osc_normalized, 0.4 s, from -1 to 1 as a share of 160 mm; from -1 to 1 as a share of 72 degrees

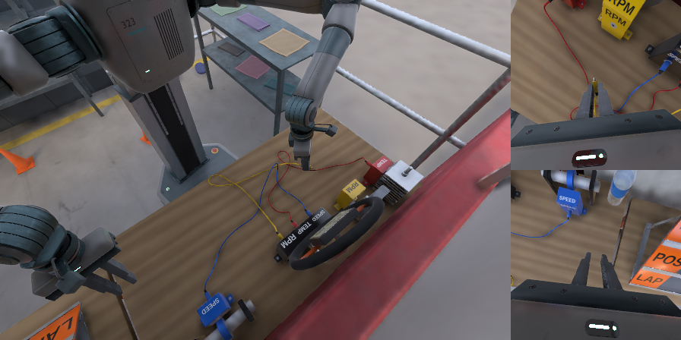R 518 -471 180, 23 -2 -97, -9 -100 0, 25. L 613 148 69, 19 11 -98, 51 -86 0, 11. Base. Camera 792 -298 763, -37 38 -85, 74 67 -2

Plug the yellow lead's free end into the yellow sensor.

[0.000, 0.000, 0.000, 0.000, 0.000, 0.000, 0.61, 0.395, 0.128, -0.040, 0.001, -0.002, -0.379, 1.00, 0.000, 0.000, 0.000]
